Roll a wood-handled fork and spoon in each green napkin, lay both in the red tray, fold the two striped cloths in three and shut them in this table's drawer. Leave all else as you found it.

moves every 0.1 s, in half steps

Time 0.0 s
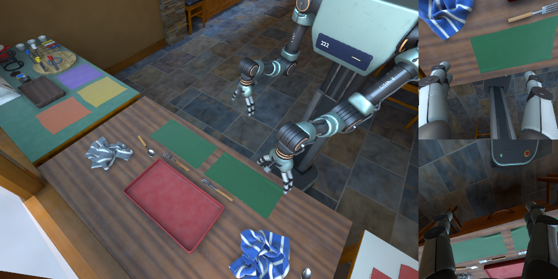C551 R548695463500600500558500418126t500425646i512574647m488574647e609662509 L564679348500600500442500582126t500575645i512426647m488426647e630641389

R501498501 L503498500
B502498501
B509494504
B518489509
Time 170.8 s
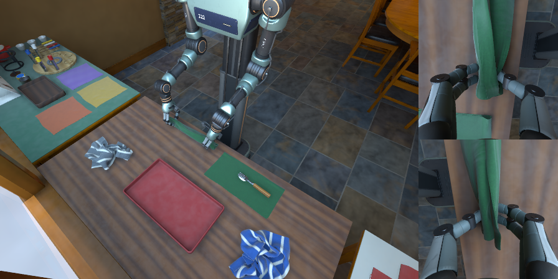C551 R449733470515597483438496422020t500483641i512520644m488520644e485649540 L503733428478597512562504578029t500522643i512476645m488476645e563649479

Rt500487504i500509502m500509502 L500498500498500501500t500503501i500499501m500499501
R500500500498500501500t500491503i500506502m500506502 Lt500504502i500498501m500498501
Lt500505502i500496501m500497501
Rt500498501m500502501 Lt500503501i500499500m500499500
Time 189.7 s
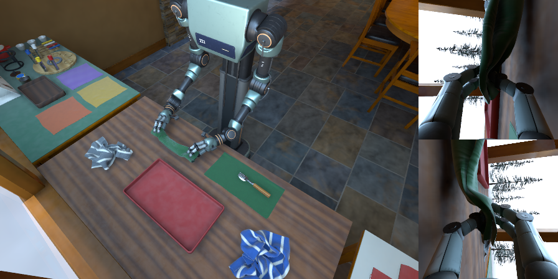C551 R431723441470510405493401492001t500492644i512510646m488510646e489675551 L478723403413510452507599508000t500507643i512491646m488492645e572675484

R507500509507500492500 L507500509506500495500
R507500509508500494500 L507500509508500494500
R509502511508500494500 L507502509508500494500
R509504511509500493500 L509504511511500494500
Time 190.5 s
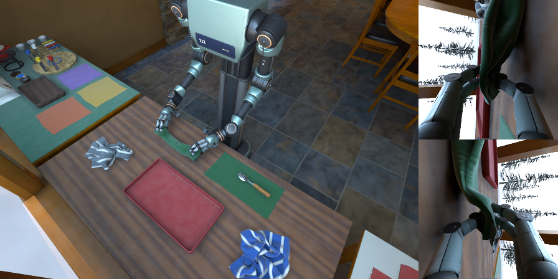C551 R434725445471524407484403480001t500492644i512510646m488510646e493673555 L481725407415524454516597520000t500507643i512492646m488492645e575673489

R506502508509500493500 L506502508509500493500
R505500506509500493500 L505500506509500493500
R504500505508500494500t500507497 L504500505508500494500t500484492m500512495
R502500503503500495500t500504498i500495498m500495498 L505500503505500496500t500489495i500510496m500509497
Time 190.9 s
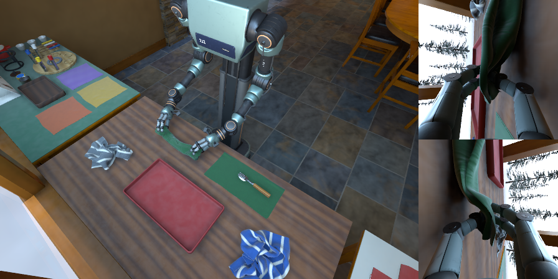C551 R434726446473531409479406474001t500492644i512510646m488510646e494672556 L482726408416531455521594526000t500507643i512492646m488492645e576673490

R502500503t500497500i500501499m500501499 Lt500500499i500501499m500500499
R502498503t500493501i500504500m500504500 L504498502t500507502i500494501m500494501
R501496504t500493502i500505501m500505501 Lt500509502i500493501m500493501
Rt500490501i500508501m500507501 L504498502t500512502i500490501m500490502
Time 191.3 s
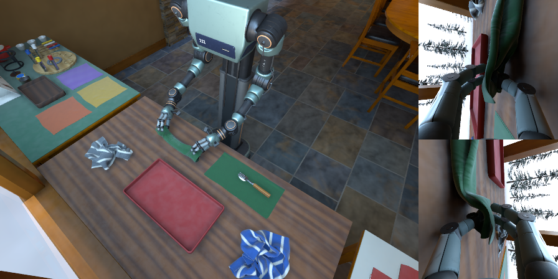C551 R435725447473532409478406474009t500486645i512513646m488513646e495672556 L483726408416531456521594527008t500513645i512488646m488488646e576673491

R501498504t500494501i500505501 L504498502t500506501i500495500m500495501
R502498506t500496500i500504500m500504500 L505498503502500499500t500504500i500496500m500496500
R503498510502500499500t500498500i500503500m500503500 L508496504t500502500i500497500m500497500
R504496515 L513496507
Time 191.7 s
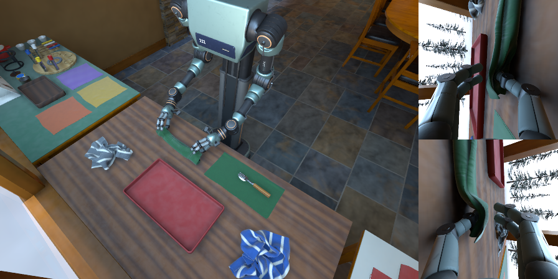C551 R435725448473532409478406473021t500480646i512518647m488518646e495672557 L484725409416532456522594527021t500520646i512482647m488482646e577672491

R506496518502500499500t500498500i500502500m500502500 L516496510t500502500i500498500m500498500
R508496519 L517496512502500499500
R509496521i500502500m500502500 L520496512i500498500m500498500
R510496523502500499500t500499500 L520496512t500501500
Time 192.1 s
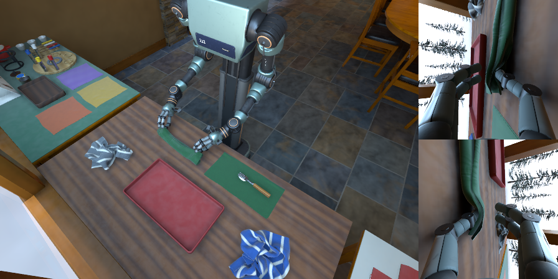C551 R436725452474533409477407473025t500478646i512520647m488520647e496671561 L488725411416533456522593528025t500522646i512480647m488480647e580671493

R509494521t500498500i500502500m500502500 L520496515502500499500t500502500i500498500m500498500
R508494519502500499500 L517494512
R508496519i500502500m500502500 L517494512502500499500t500502500i500498500m500498500
R507494515 L513494510
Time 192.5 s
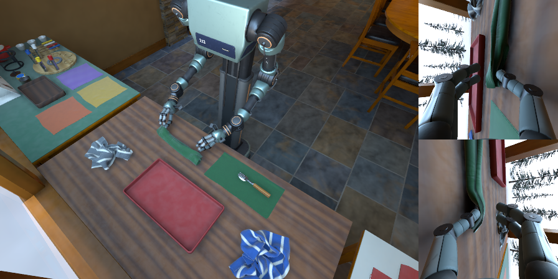C551 R438724456474534410476407472028t500477646i512522647m488522647e498669565 L491724414417534457523593529029t500523646i512478647m488478647e584669495

R506494511502500499500t500497500i500503500m500503500 L509494508502500499500t500503500i500497500m500497500
R507490505508500494500m500503500 L505492506508500494500i500497500m500497500
R505490503515500490500 L501490504513498487500
R501490502519502488500m500501500 L500488503516498485500
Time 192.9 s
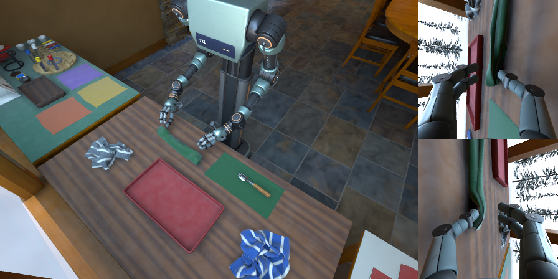C551 R439723458475540412473410467034t500474646i512525647m488525647e499667566 L493723415418540458527590533034t500526646i512475647m488475647e585668498

R501486502522504486500t500497500i500503500m500503500 L500484503519498482500t500503500i500497500m500497500
R501480502526504482500t500500499i500500499m500499500 L501480502524496479500t500501500i500499500m500499500
R501476502530504479500t500495500i500505500m500505500 L503476500526494475500t500505500i500495500m500495500
R498472501531506478500t500496500 L502474499526494475500
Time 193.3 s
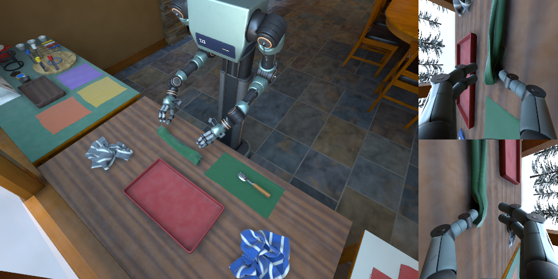C551 R440719458479557421462421452037t500472645i512526647m488526647e502667563 L493719416426557464538579547039t500528646i512473647m488473647e581668500

R497478502525506483500 L502478499520496480500m500497500
Ri500502500 L502490499510498490500
R500498500
hold
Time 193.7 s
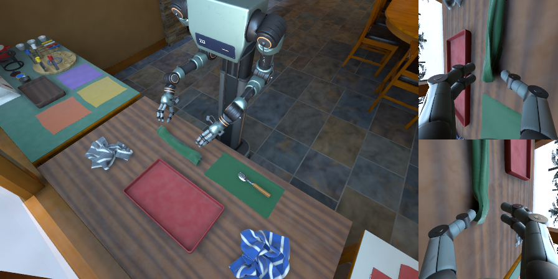C551 R439717458482567428455429445044t500469646i512530647m488530647e502668560 L493717416433567468544571555045t500532646i512469647m488470647e577669499

L501498502500500500500
B499503500
B498509500
B496519500
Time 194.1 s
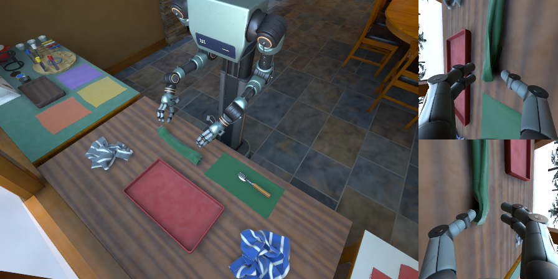C551 R440717458482567428455429445045t500469646i512530647m488531647e504668559 L494717415433567468544571555045t500532646i512469647m488470647e579669499

B493528500
B490538500
B488547500
B487554500
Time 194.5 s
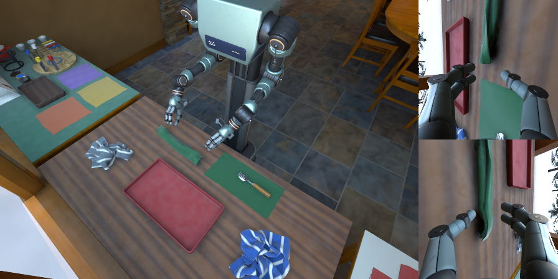C551 R451717453482567428455429445045t500469646i512530647m488531647e518668553 L505717410433567468544571555045t500532646i512469647m488470647e593669492

B486558500
B485563500
B484568500
B484569501
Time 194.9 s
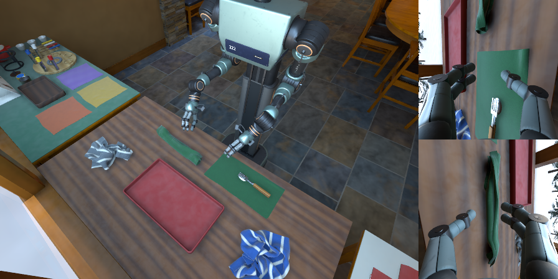C551 R478717441482567428455429445045t500469646i512530647m488531647e541668542 L532717398433567468544571555045t500532646i512469647m488470647e616669482

B483571501
B483569500
B483568500
B484564500
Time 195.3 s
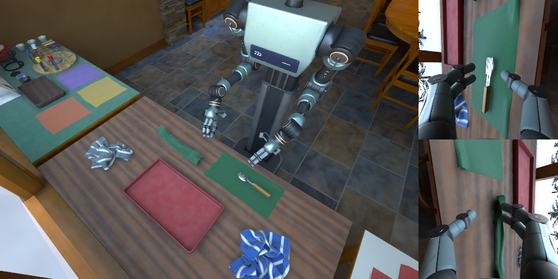C551 R506717428482567428456429445045t500469646i512530647m488531647e569668529 L560717385433567468544571555045t500532646i512469647m488470647e644669469

B486559500
B487554500
B489547500
B490540500
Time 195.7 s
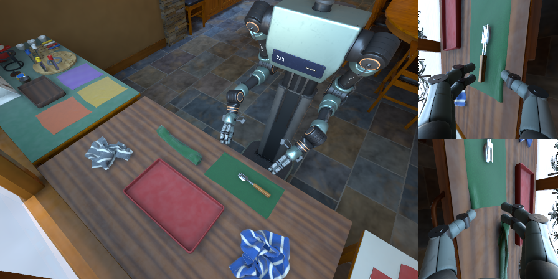C551 R528717418482567428456429445045t500469646i512530647m488531647e590668519 L582717376433567468544571555045t500532646i512469647m488470647e665669459

B492531500
B494522500
B497512500
hold
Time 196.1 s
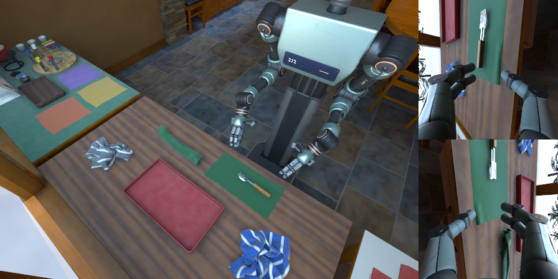C551 R537717414482567428456429445045t500469646i512530647m488531647e600668515 L591717371433567468544571555045t500532646i512469647m488470647e675669455

hold
hold
hold
hold
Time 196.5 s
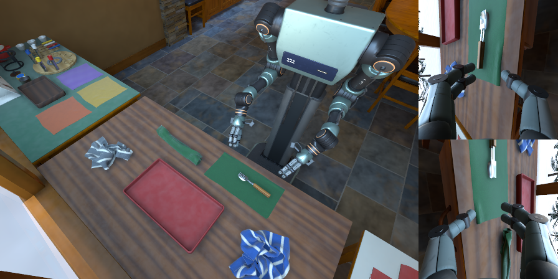C551 R536717414482567428455429445045t500469646i512530647m488531647e599668515 L590717372433567468544571555045t500532646i512469647m488470647e674669455

hold
hold
hold
hold
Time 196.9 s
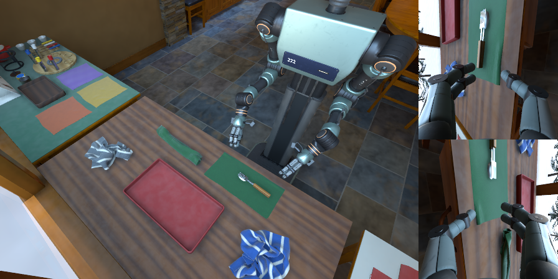C551 R537717414482567428455429445045t500469646i512530647m488531647e599668515 L591717372433567468544571555045t500532646i512469647m488470647e675669455

R500490500e500490500 L500490500e500490500
R500474500e500476500 L500474500e500476500
R500462500e500464500 L500462500e500464500
R501464502e500462500 L501462502e500462500
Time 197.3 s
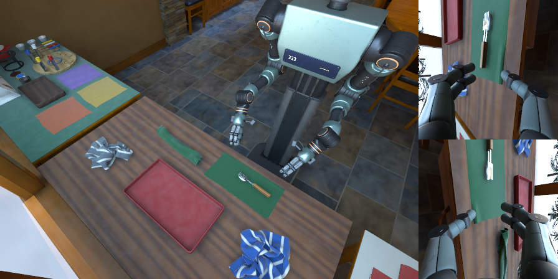C551 R537714414482567428455429445045t500469646i512530647m488531647e600664515 L591714371433567468544571555045t500532646i512469647m488470647e674665455

R501474502e500472500 L501474502e500472500
hold
hold
hold
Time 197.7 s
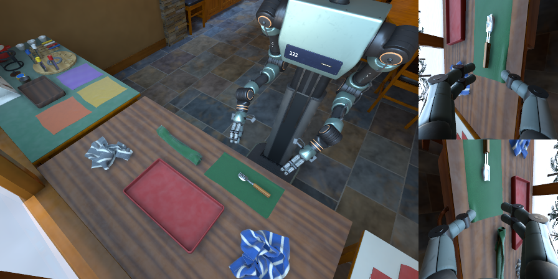C551 R537710414482567428455429445045t500469646i512530647m488531647e600661515 L591710372433567468544571555045t500532646i512469647m488470647e675661455

hold
hold
R495506497512500493500t500503500i500498500m500498500 L498506494510500490500t500498500i500502500m500502500
R487514493523500487500t500506499i500495499m500496499 L495514487518498481500t500493499i500505499m500505499
